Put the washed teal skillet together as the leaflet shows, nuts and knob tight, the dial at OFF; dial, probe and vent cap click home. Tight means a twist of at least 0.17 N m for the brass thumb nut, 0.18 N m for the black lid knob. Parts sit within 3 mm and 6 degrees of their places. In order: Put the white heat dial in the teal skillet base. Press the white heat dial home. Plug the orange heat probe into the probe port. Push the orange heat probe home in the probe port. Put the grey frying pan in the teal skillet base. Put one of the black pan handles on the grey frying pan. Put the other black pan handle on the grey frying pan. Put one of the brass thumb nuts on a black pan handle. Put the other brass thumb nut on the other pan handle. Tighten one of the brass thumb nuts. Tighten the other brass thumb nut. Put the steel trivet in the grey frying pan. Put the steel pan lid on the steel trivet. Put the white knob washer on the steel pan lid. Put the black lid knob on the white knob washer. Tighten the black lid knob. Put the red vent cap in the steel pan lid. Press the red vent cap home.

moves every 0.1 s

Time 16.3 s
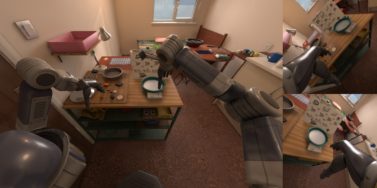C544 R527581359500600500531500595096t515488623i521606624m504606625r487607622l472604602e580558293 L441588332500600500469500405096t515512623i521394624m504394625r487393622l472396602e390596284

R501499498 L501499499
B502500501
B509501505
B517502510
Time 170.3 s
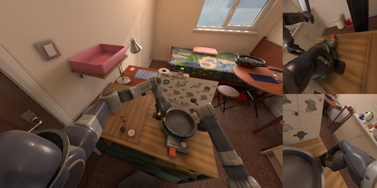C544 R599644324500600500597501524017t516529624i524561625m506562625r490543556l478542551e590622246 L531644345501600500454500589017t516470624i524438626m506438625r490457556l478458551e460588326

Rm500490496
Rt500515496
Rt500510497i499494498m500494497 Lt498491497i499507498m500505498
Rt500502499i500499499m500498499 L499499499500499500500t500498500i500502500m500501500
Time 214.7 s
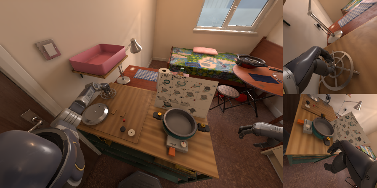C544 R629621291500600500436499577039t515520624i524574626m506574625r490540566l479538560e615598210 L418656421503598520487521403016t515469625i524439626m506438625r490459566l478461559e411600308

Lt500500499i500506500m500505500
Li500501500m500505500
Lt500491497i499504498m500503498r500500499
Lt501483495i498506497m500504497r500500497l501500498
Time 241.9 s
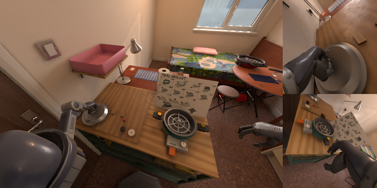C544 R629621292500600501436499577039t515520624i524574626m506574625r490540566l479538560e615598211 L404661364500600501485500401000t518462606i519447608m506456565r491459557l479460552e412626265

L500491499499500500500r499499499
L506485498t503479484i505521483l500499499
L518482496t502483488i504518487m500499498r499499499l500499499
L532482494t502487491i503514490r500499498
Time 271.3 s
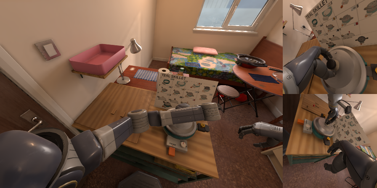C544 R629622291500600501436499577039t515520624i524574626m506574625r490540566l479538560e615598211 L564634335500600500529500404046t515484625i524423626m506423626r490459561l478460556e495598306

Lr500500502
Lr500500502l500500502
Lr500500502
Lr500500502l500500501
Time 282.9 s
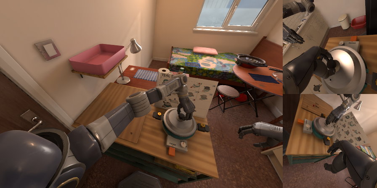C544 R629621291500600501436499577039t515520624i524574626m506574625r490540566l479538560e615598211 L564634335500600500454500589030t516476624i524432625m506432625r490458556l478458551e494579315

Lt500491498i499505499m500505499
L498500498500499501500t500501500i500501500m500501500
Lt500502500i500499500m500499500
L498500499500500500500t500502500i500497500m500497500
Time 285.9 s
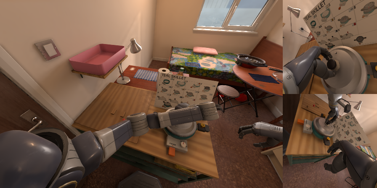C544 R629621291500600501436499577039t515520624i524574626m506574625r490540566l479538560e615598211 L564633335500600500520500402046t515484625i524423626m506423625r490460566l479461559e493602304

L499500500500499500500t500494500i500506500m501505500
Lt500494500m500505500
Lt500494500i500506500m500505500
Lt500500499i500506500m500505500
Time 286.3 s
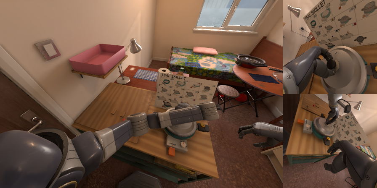C544 R629621291500600501436499577039t515520624i524574626m506574625r490540566l479538560e615598211 L564634335500600500521500402035t515479625i524429626m506429625r490460566l479461559e493602304

Lt500500499i500506500m500505500
Lt500497499i499502499m500500499
Lt501487498i499504499m500502499r500500499l500500499
Lt502479496i499506498m500505498r500500497l500500497
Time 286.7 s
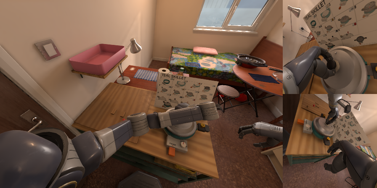C544 R629621291500600500436499577039t515520624i524574626m506574625r490540566l479538560e615598211 L564634335500600500521500402032t515479624i524432625m506431625r490460566l479461559e493602304

Lt502476494i499510497m499509497
Lt502478494r500500497
Li498511497m500510497r500500497l501499498
Ll501499498
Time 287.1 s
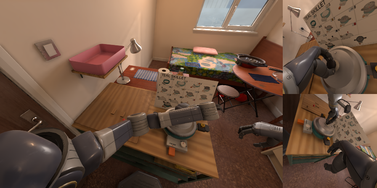C544 R629621291500600501436499577039t515520624i524574626m506574625r490540566l479538560e615598211 L564634335500600500521500402030t515476624i524432625m506431625r490460562l479460556e493602304

L498500500500502500500m500509497r500500497l501499498
L498500499500512500500r500500497l500500498
L498500499500525500500
L499500500500539500500r500499497l500500498
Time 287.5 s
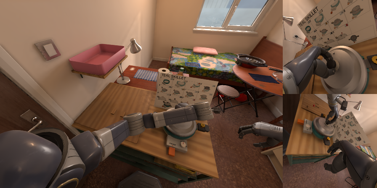C544 R628621291500600501436499577039t515520624i524574626m506574625r490540566l479538560e615598211 L564634335500600500502500400030t515476624i524432625m506432625r490460559l479460553e488604306

L499500500500549500500e460513514
L498500500500553500500
L498500500500554499500t501479494r499499499l500499499
L498500499500553499500e469501511
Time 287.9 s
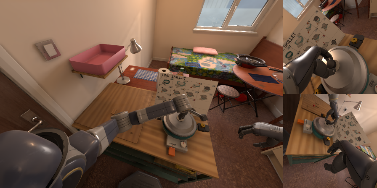C544 R629622291500600501436499577039t515520624i524574626m506574625r490540566l479538560e615598211 L564634335500600500426499433030t516476624i524432625m506432625r490459557l479459552e472609311

L498500499500552499500
L499500500500551500500t499479495r500498499l500499499
L499500500500550500500
L499500500499550499500
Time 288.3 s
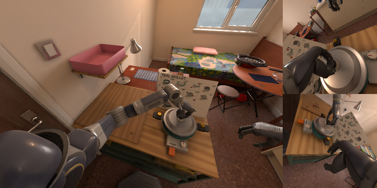C544 R629622291500600501436499577039t515520624i524574626m506574625r490540566l479538560e615598211 L564634335499600501400499502030t516476625i524431625m506432625r490457556l478458551e467605316

L499500501499551499500
L499500501499549499500
L499500501500544500500
L499500500500540500500
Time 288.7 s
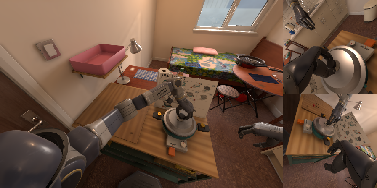C544 R629622291500600501436499577039t515520624i524574626m506574625r490540566l479538560e615598211 L564634335499600501424499565030t516476625i524431625m506431625r490457556l478458551e479594319

L499500500500533500500
L499500500500525500500
L498500500500520500500
L498500499500512500500
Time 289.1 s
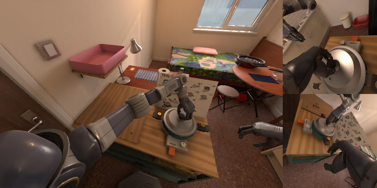C544 R629622291500600501436499577039t515520624i524574626m506574625r490540566l479538560e615598211 L564634336500600500452500588030t516475625i524431625m506431625r490457556l478458551e494581315

L499500499500505500500t498481494m500511496
hold
hold
L498499499
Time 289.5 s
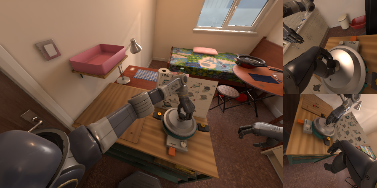C544 R629622291500600501436499577039t515520624i524574626m506574625r490540566l479538560e615598211 L565634336500600500454500589030t515475624i524431625m506431625r490457556l478458551e497578313

hold
hold
hold
L498499499500499500500t499483496i499511498m500510497
Lt499492499i499505499m500504499
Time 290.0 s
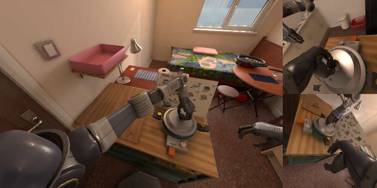C544 R629622291500600501436499577039t515520624i524574626m506574625r490540566l479538560e615598211 L564634335500600500454500589030t515476624i524431626m506431625r490457556l478458551e496579314

Lt500501500i500499500m500499500
Lt500502500i500498500m500498500
L499499499500499500500t500503500i500497500m500497500
L499499499500497500500t500504500i500497500m500497500
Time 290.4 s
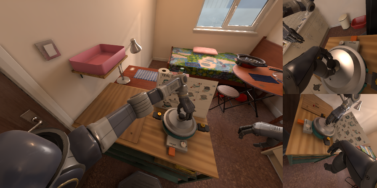C544 R629622291500600501436499577039t515520624i524574626m506574625r490540566l479538560e615598211 L564634336500600500453500588035t515478625i525428626m506428625r490457556l478458551e496579314

L499499499500490500500t500506500i499494500m500494500r500501502l500501501
L498500498500482500500i499496500m500496500r500502506l501502505
L497500498500474499500r500501505l500502504
L497499498500466499500t500501500r500501503l501502504
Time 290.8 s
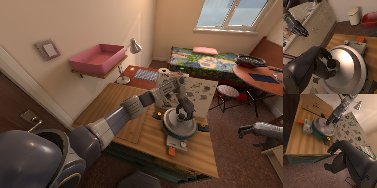C544 R628622291500600500436499577039t515520624i524574626m506574625r490540566l479538560e615598210 L564634335500600500432500574045t515483625i524423626m506423625r490459560l478460554e485590317

L498498498500461500500r500500502l500501504
L500498498500456500500r500500502e466528498
L500499498500452500500r500500502
L499499498500450499500r500500502l501500502
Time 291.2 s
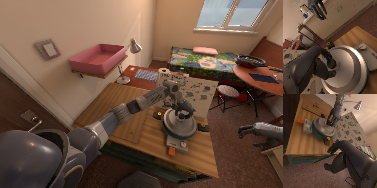C544 R629621291500600501436499577039t515520624i524574626m506574625r490540566l479538560e615598210 L564634335499600501402499518046t515484625i523423626m506423625r490459563l478461558e470603317

L499498498500449499500r500500502
L499499498500449500500r500500502
L500499499500449500500
L500499499500449500500r500501501
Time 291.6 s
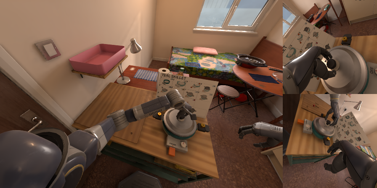C544 R629621291500600501436499577039t515520624i524574626m506574625r490540566l479538560e615598211 L564634335500600500416500445046t515484625i523423626m506423625r490459565l479461560e469609313

L500499499500447500500r500501501e530496491
L499500500500446501500
L499500500500446501500
L499499499500451501500
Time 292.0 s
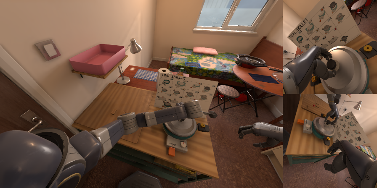C544 R629622291500600500436499577039t515520624i524574626m506574625r490540566l479538560e615598211 L565634335501600500480500402046t515484625i523423626m506423625r490460566l479461560e483607308

L498499498500461501500
L498499498500475501500
L498499499500489501500
L498499499500497500500
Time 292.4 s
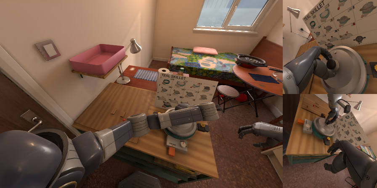C544 R628622291500600501436499577039t515520624i524574626m506574625r490540566l479538560e615598211 L564634335500600500520500402046t515484625i523423626m506423625r490460566l479461560e493602303

hold
hold
Lt500495500i500506500m500505500
L499499499500499500500
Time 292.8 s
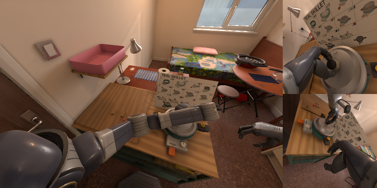C544 R629622291500600501436499577039t515520624i524574626m506574625r490540566l479538560e615598211 L564634335500600500520500402041t515482625i524426626m506425625r490460566l479461560e493602303

Lt500495500i500506500m500505500
Lt500495500i500507500m500505500
Lt500496500i500507500m500505500
Lt500501500i500502500m500505500
Lt500495499i500504499m500502499
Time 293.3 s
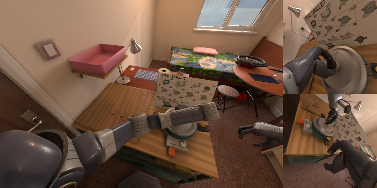C544 R629622291500600500436499577039t515520624i524574626m506574625r490540566l479538560e615598211 L564634335500600500521500402033t515479625i524431626m506431626r490460566l479461560e494602303

Lt501486497i499507498m500504498r500500498l500499498
Lt502478495i499511497m500507497r500500497l500500497
Lt502478494i498511497m500508497l501500497
Lt502478494i498512496m500509497r500500497l501500497
Lr500500497
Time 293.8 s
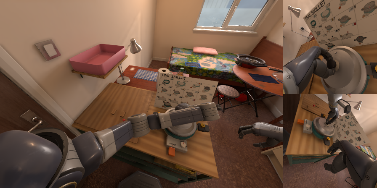C544 R629622291500600501436499577039t515520624i524574626m506574625r490540566l479538560e615598211 L564634335500600500521500402030t515477624i524432626m507432625r490460562l479461556e494602303

Ll500500498
L499500500501502500500i499513497m499509497r500500497l500500498
L499500500501512500500e490502507
L498500500500525500500r500499497l500499498
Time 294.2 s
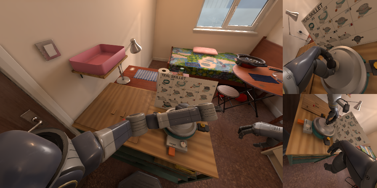C544 R629622291500600501436499577039t515520624i524574626m506574625r490540566l479538560e615598211 L565634335500600501509501400030t515477624i524432626m506432625r491460559l479461553e492603305

L498500500499539500500
L498500500500549500500
L498500499500553500500r499499499l500499499e459512513
L498500499500554500500
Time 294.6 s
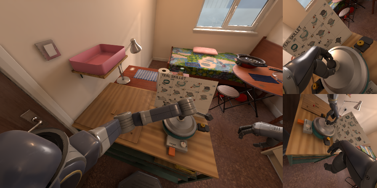C544 R629622291500600501436499577039t515520624i524574626m506574625r490540566l479538560e615598211 L565634335499600500441500420030t515477624i525432626m506432625r490459557l479459552e476608310

L498500499500553500500
L498500499500552499500r500499499l500499499
L498500500499551499500
L498500500499550500500
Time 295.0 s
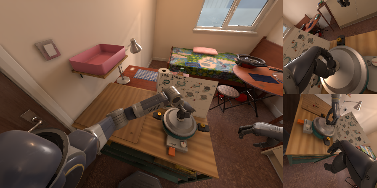C544 R629621291500600501436499577039t515520624i524574626m506574625r490540566l479538560e615598211 L564634335499600500401500484030t515476624i525432626m506432625r490458556l478458551e467608314

L499500500500550500500
L499500500499550499500
L499500500499548499500
L499500500500544500500
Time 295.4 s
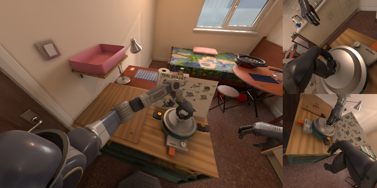C544 R629621291500600501436499577039t515520624i524574626m506574625r490540566l479538560e615598211 L565634335500600500411500546030t516477624i525432626m506432625r490458556l478458551e475598318

L499500500500541500500
L499500500499533500500
L499500500499525500500
L498499500500520500500
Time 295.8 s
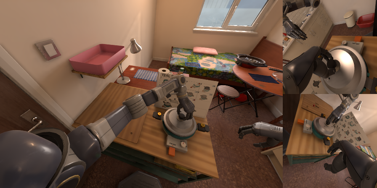C544 R629622291500600501436499577039t515520624i524574626m506574625r490540566l479538560e615598211 L565634335501600500447501585030t516476624i525432626m506432625r490458556l478458551e491584316

L498499499500512500500
hold
hold
hold
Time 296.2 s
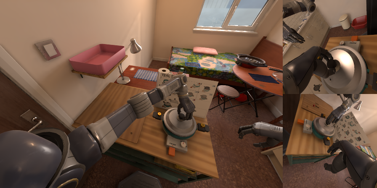C544 R629621291500600501436499577039t515520624i524574626m506574625r490540566l479538560e615598211 L565634335501600499453501588030t516476624i525431626m506432625r490458556l478458551e496579314

Lt500489497i498508498m500505498
Lt500499500i500501500m500501500
Lt500501500i500499500m500499500
Lt500502500i500498500m500498500
L498499499501499501500t500503500i500497500m500497500
L498499498501497501500t500507500i500491499m500493500r500501502l500501501
L498499498500490501500t499505500i499492499r500500504l501502503
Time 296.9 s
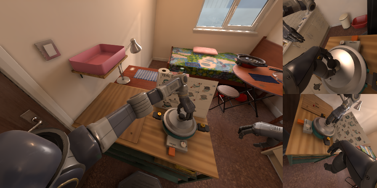C544 R629622291500600500436499577039t515520624i524574626m506574625r490540566l479538560e615598211 L565634335500600500452500588037t516479624i525427626m506428625r490458556l478458551e495580314

L497500498500482500500i499496499m500496500r500501503l501502506e471523513
L497500499500474500500r500501506l500500504
L498499498500467500500i500502500l500501503
L499498498500461499500r500501505l500500502
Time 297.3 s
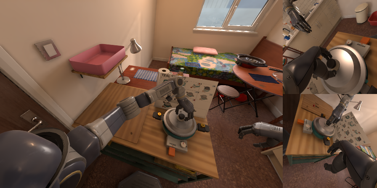C544 R629622291500600500436499577039t515520624i524574626m506574625r490540566l479538560e615598210 L564634335499600501423499564046t515484624i524422625m506423625r490460563l478460556e480592318

L499499498500456499500i500501500r500500502
L499499498500452500500r500500502l500500502
L500498498500450500500e484527487
L500498498500449499500
